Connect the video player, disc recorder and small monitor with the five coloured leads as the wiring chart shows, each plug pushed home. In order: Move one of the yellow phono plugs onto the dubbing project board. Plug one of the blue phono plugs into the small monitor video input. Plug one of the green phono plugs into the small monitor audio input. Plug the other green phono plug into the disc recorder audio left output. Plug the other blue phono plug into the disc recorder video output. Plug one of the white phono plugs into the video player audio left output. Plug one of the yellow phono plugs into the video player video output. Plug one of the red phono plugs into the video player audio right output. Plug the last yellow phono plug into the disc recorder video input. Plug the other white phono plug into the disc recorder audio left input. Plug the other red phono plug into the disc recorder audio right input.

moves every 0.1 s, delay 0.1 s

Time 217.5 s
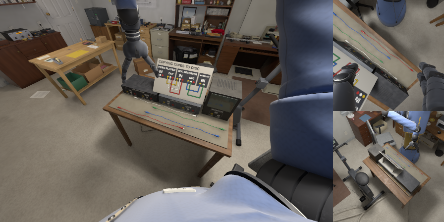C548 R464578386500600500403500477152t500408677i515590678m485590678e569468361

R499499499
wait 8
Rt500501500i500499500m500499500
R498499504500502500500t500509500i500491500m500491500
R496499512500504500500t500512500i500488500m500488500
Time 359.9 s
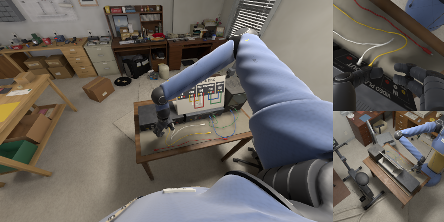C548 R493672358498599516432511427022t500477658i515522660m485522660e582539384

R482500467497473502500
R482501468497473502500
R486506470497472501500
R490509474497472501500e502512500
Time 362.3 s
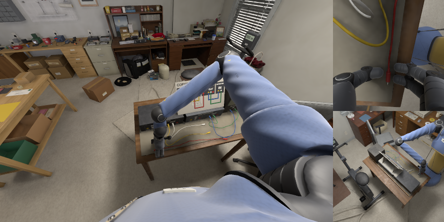C548 R482695333488599497524500403022t500477658i515521659m485522660e575561386

hold
R498499499t500505500i500496501m500495500
R498497499
R498497499i500496501m500495500
Rt500503500i500495500m500495500
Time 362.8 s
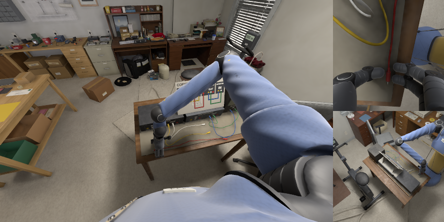C548 R482695332488599497524500403016t500480658i515519660m485518660e574561386

Rt500503500i500495500m500495500
Rt500503500i500495500m500495500
Rt500504500i500495500m500495500
Rt500504500i500495500m500495500
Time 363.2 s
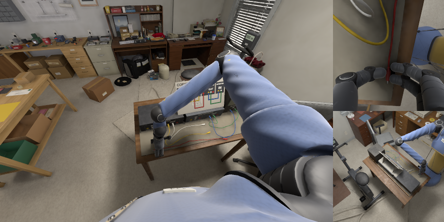C548 R482695332488599497524500403007t500484659i515513660m485513660e574561385

Rt500499500i500495500m500500499
Rt500501499i500499500m500497499
Rt500504498i500498499m500496498
hold
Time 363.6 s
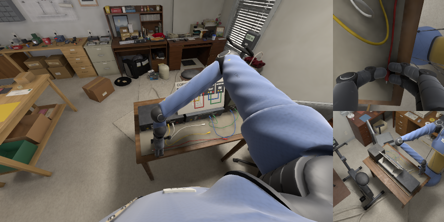C548 R482695332488599497524500403003t500484659i515509660m485511660e574561386

Rt500504498
Rt500504498m500495498
hold
Rt500505497i500498498
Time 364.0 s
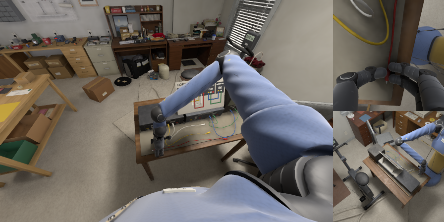C548 R482695332488599497524500403003t500485659i515509660m485511661e574561385

R499498499t500509494i500494496m500491495
R499497499t500515491i500490494m500487493
R499494499t500517490i500488493m500485491
R500491499
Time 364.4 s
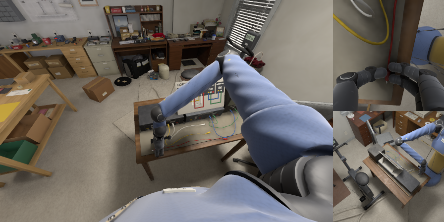C548 R481694332488599497524500403002t500485659i515509660m485512661e574560386

R500486499
R500480500500501500500t500513492i500491495m500487493e506483501
R504470502500503500500e511474500
R508461504500505500500
